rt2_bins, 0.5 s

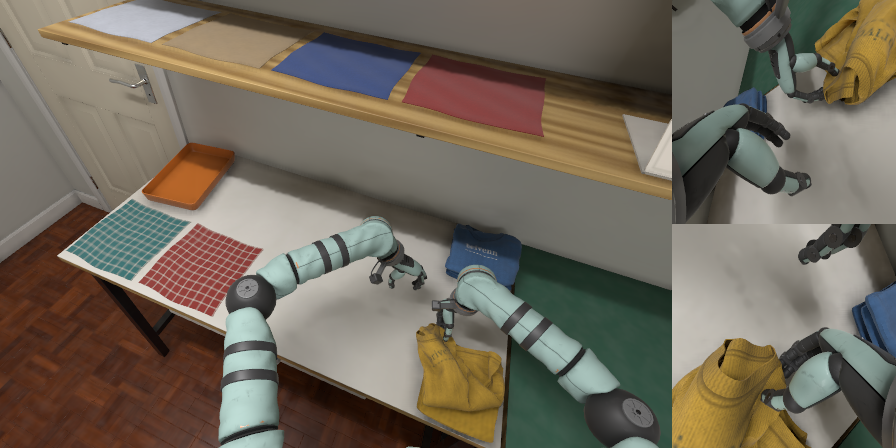R 580 13 853, -48 -15 -87, 83 26 -50, 25, tips 13 19 104, 18 56 105, 4 56 106. L 634 139 907, 0 0 -100, -40 92 0, 46, tips 12 -10 104, 18 -68 105, 3 -68 105. Base. Camera 119 157 1641, 64 22 -74, 37 -93 5

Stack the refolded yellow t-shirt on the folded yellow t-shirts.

0 125 127 131 128 128 128 234 128 133 128 128 121 128 128 120 128 128 128 128 128 128 128 109 128 128 128 128 128 128 128 128 128 128 128 128
